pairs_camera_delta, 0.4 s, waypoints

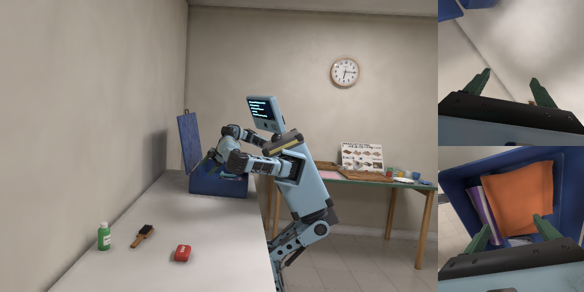R 45 105 2179, -7 99 16, -99 -8 10, 90. L -76 135 1850, -61 76 21, 50 58 -65, 85. Base. Camera 662, 6 -99 -16

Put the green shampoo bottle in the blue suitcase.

R: position x=+0 y=+0 z=+0 | L: position x=+0 y=+0 z=+0 | base forward=+3 left=+72 turn_left=-0.1
